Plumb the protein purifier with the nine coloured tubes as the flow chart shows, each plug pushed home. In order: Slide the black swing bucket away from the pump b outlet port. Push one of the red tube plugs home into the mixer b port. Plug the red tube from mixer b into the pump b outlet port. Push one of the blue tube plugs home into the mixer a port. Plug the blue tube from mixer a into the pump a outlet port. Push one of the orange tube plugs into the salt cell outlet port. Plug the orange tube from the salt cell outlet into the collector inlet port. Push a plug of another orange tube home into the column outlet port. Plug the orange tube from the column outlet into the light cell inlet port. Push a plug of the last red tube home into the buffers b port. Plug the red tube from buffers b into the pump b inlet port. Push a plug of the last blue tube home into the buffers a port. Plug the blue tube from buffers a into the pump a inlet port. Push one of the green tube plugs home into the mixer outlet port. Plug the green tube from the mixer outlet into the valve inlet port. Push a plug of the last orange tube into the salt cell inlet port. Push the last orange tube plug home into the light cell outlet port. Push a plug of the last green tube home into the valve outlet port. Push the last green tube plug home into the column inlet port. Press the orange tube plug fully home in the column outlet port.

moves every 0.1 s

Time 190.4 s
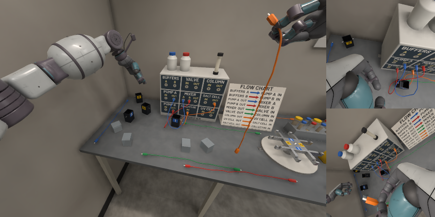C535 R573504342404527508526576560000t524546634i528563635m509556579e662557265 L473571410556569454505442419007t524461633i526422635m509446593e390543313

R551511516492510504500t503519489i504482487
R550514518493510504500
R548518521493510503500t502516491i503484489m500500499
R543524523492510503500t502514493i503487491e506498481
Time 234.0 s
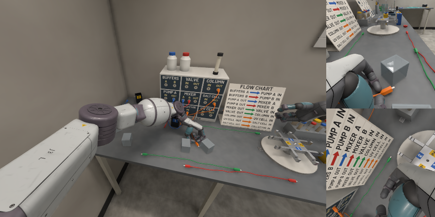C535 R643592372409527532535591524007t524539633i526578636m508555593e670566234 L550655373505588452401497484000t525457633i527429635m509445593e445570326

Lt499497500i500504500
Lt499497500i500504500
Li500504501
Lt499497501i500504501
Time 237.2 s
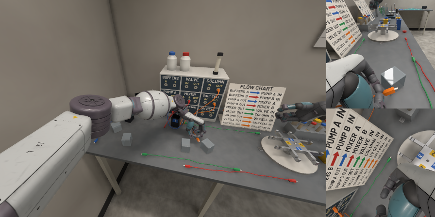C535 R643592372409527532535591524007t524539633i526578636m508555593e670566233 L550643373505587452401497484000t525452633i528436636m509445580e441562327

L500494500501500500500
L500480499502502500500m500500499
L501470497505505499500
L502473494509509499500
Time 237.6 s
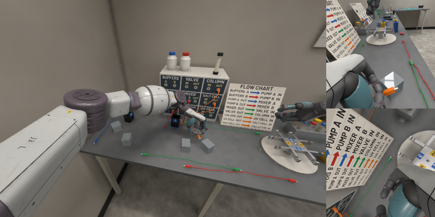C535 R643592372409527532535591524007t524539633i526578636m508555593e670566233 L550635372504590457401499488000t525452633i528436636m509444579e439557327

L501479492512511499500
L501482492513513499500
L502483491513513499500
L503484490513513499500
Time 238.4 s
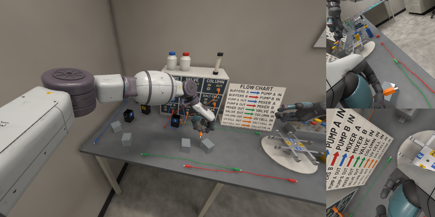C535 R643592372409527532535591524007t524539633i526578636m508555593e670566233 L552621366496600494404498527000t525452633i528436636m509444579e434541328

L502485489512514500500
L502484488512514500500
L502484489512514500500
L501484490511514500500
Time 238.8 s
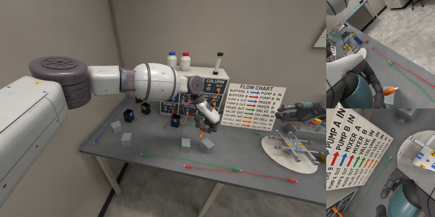C535 R643592372409527532535591524007t524539633i526578636m508555593e670566233 L552614362497599513412491546000t525452633i528436636m509444579e432533327

L501484494511514500500
L500486499511515500500
L499490506511515501500
L498498511511514501500
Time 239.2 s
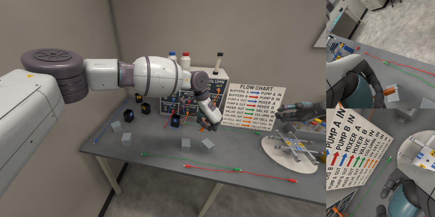C535 R643592372409527532535591524007t524539633i526578636m508555593e670566233 L552609363501595530423482562000t525452633i528436636m509444579e432529327

L498503514511514501500
L497507515511515501500
L497508515511515501500
L498509514511515501500
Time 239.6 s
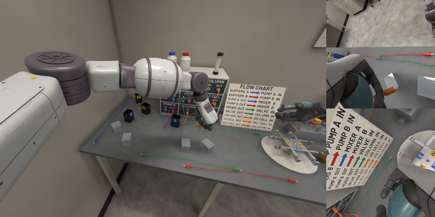C535 R643592372409527532535591524007t524539633i526578636m508555593e670566233 L551611370508590544439470573000t525452633i528436636m509444579e433530327

L500509514511515502500
L501510514511515502500
L501510513511515502500
L501511513510515502500
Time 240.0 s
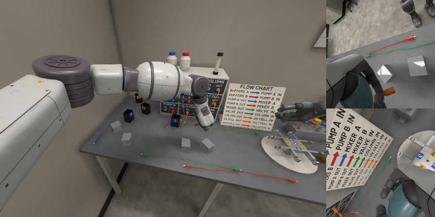C535 R643592372409527532535591524007t524539633i526578636m508555593e670566233 L552615376516583553455458579000t525452633i528436636m509444579e435532327

L502511512510515502500e507502501
L503512512510515502500
L505511512510515502500t501488493i503513491
L505513511510515502500t501489494i503512492
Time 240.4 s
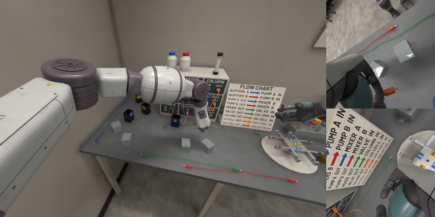C535 R643592372409527532535591524007t524539633i526578636m508555593e670566233 L554620382528575560477444580000t525452633i528436636m509444579e438535328

L505512511510516502500
L505512511510516503500
L506512510510515503500
L507512509510515503500t501488493i503513491
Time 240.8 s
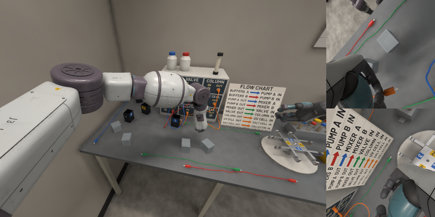C535 R643592372409527532535591524007t524539633i526578636m508555593e670566233 L557625387540567562498432574000t525452633i528436636m509444579e441538328

L508512509510516503500t501489494i503512492
L508512510509516504500
L507512510509515504500
L508512509509515503500
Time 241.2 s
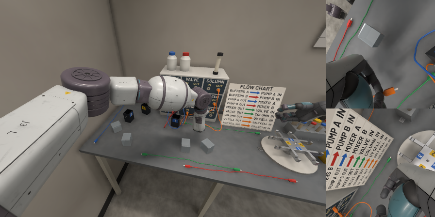C535 R643592372409527532535591524007t524539633i526578636m508555593e670566233 L561630390551561560518424562000t525452633i528436636m509444579e445541328

L508512509509516503500t501486493i503514491
L508512510509516504500t501489494i503512492
L508512509509515505500t501488494i503513492
L508512509509515505500t501485492i503515490e513504500
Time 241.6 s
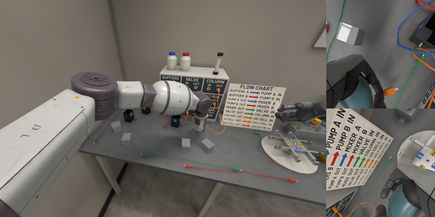C535 R643592372409527532535591524007t524539633i526578636m508555593e670566233 L565635394561558554536419546000t525452633i528436636m509444579e449544328

L508511510509516504500t502483490i504518488e510506500
L508510512509516504500t501485492i503515490m500500499e507513499
L508511511508515505500t501488494i503512492e506522498
L508509512508515505500i503513492e506524498
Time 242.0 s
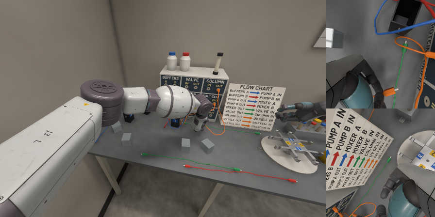C535 R643592372409527532535591524007t524539633i526578636m508555593e670566233 L569640399569556545550417525000t525452633i528436636m509444578e453550328

L508510513509515505500t501487493i503513491m500500501e505524497
L508508515509516505500i503514491m500500502e507522497
L507505516508514505500t501486492i503514490m500501503e508521496
L506503518505509503500i503515490m500501503e511521496
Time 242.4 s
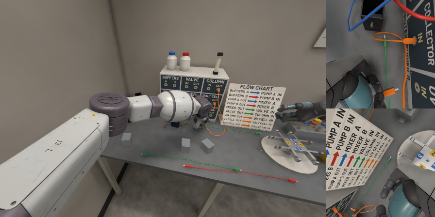C535 R643592372409527532535591524007t524539633i526578636m508555593e670566233 L572643405574557535560420504000t525452633i528436636m509445580e457560327

L506501519503504501500t501485492e513519496
L504501518i503516489e512515496
L503500513t501484491m500500501e509509497
Lt501487492i503514490
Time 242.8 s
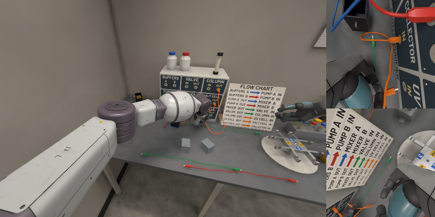C535 R643592372409527532535591524007t524539633i526578636m508555593e670566233 L574643411575557534560420501000t525452633i528436636m509445582e462566325

Lt501486492i503515490
Lt501489494i503512492m500499498
Lm500499497
hold
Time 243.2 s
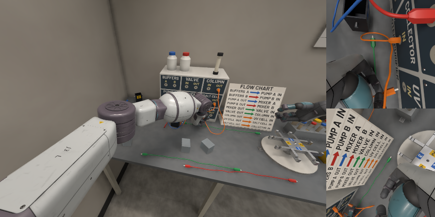C535 R643592372409527532535591524007t524539633i526578636m508555593e670566233 L574643411575557535560420501000t525452633i528436636m509444580e462566325

Lm500500498
L500500503
L500500508e505506497
L500500509e506510497
L500501507e505509497
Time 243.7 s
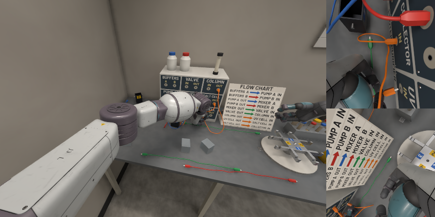C535 R643592372409527532535591524007t524539633i526578636m508555593e670566233 L573643414575557535560420501000t525452633i528436636m509445579e464568325

L501501504e504506498
L501499504
L500499503
hold
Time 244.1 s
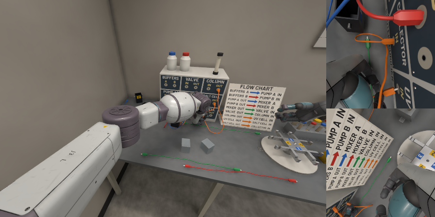C535 R643592372409527532535591524007t524539633i526578636m508555593e670566233 L574643415575557534560420501000t525452633i528435636m509445579e465570324

L497498502t501488494
L494496502t501488493i503513491m500500501
L492494502t501487493i503514491
L492494503m500500502
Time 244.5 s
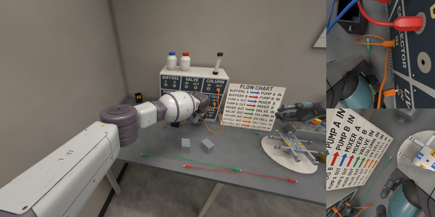C535 R643592372409527532535591524007t524539633i526578636m508555593e670566233 L572642415575557535560420501000t525452633i528435636m509445579e463569325

L494495504t501486492i503515490m500500502
Lm500500502
Lt501485492i503516489
Li503516489m500500501
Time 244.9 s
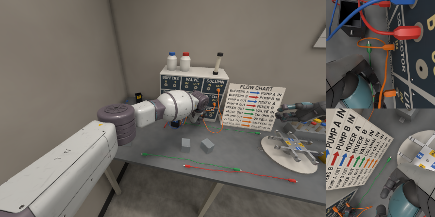C535 R643592372409527532535591524007t524539633i526578636m508555593e670566234 L571641415575557535560420501000t525452633i528435636m509445582e462569325

L499500503t501484491
Lt502484491i504517488
Lt502483490
Li504518487
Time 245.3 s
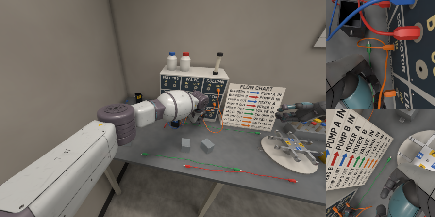C535 R643592372409527532535591524007t524539633i526578636m508555593e670566233 L571641415575557535560420501000t525451633i528436636m509445582e462569325

Lt502482490
L500500506t502482489
L501501511t502481489i504519486m500500499
L501501514
L501501516t503481488i505520485
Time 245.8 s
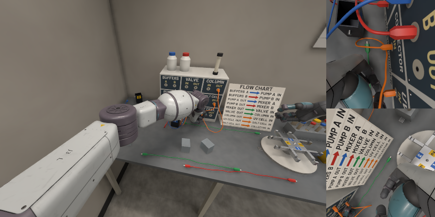C535 R643592372409527532535591524007t524539633i526578636m508555593e670566234 L571641417575557535560420502000t525451633i528435636m509445582e464569325

L501501513t503480488i505521485
Lm500500499
Lt503480488i505522484
hold
Lt503479487
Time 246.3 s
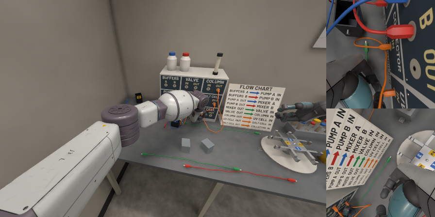C535 R643591372409527532535590524007t524539633i526578636m508555593e670566234 L572641418575557535560420502000t524450633i528435636m509445580e465569325

L499500506t504479487i506523483m500500499
L500500500
L500500498t503485490i504517487m500500502
Lt501498497i501502495m499500507
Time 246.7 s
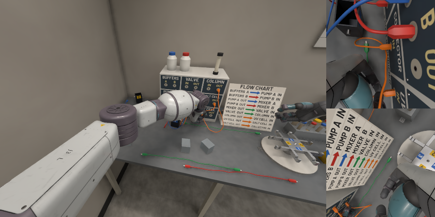C535 R643592372409527532535591524007t524539633i526578636m508555593e670566233 L571641416575557535560420501000t525450633i528435636m509445580e463569324

Lt500509500i499489499m499499509
Lt499511501i498487499m500499506
Lt500511502i498487501m500500503
Lt500505501i499495501m500500503
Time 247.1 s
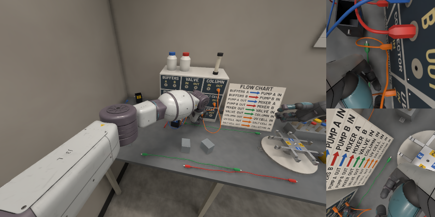C535 R643592372409527532535591524007t524539633i526578636m508555593e670566233 L571641416575557535560420501007t524460633i526423635m509444588e463569325

Lt500501500
Li500501500m500500502
Lt500499500i500501500m500501502
hold
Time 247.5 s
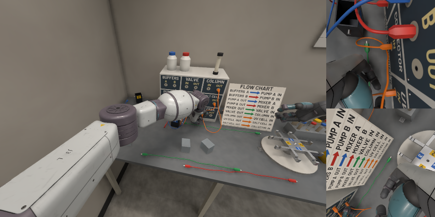C535 R643592372409527532535591524007t524539633i526578636m508555593e670566233 L571641416575557535560420501008t524461633i526422635m508445591e463569325

hold
hold
L496497501m500500501
L492492501
